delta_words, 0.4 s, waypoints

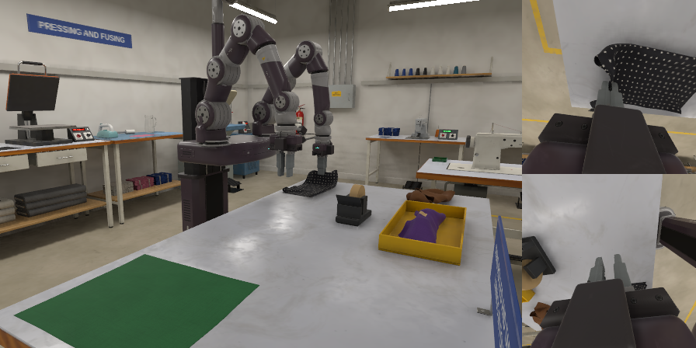R 78 214 1152, 0 100 0, -85 0 52, 20. L 257 276 1509, 0 100 1, -57 1 -82, 4. Base. Camera 1195, 0 19 98, 100 0 0

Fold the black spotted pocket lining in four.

R right 0 tipaway 0 L left 35 up 35 near 49 tipaway 3 tipright 2 close 4 B500500500
